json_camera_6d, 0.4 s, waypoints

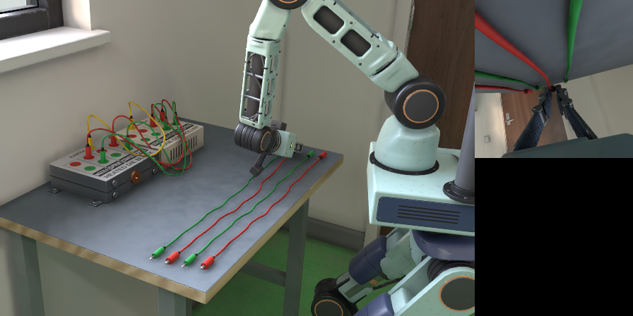R 152 -30 1594, 42 7 91, -88 -22 42, 12. Base. Camera 640, 3 -91 -40
{"arm": {"position": [0.152, -0.030, 1.594], "rotation": [-0.228, 0.973, 0.033, -0.880, -0.220, 0.421], "gripper": 0.012}, "base": [0.000, 0.000, 0.000]}

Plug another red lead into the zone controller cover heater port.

{"arm": {"position": [0.064, -0.137, 1.522], "rotation": [-0.558, 0.809, -0.184, -0.754, -0.402, 0.520], "gripper": 0.000}, "base": [0.000, 0.000, 0.000]}
